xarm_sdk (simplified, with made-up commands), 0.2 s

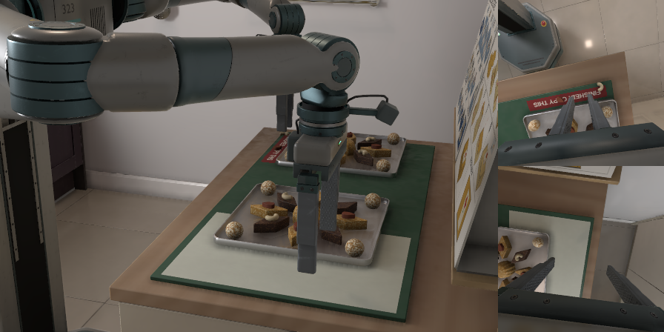R 650 -275 95, 1 0 -100, -1 -100 0, 128. L 416 423 55, 0 -1 -100, 6 100 -1, 32. Base. Camera 816 -1118 518, -29 90 -34, 95 31 0
right.set_servo_cartesian([650.3, -274.7, 94.9, -179.9, -0.3, -0.4])
right.set_gripper_position(850)
left.set_servo_cartesian([415.8, 422.7, 54.6, -179.6, 0.1, 176.8])
left.set_gripper_position(215)
base.move(0.0, 0.0, 0.0)

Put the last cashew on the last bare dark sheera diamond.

right.set_servo_cartesian([650.5, -275.0, 94.5, -179.9, -0.3, -0.4])
left.set_servo_cartesian([402.1, 471.8, 46.5, -180.0, -0.1, 181.4])
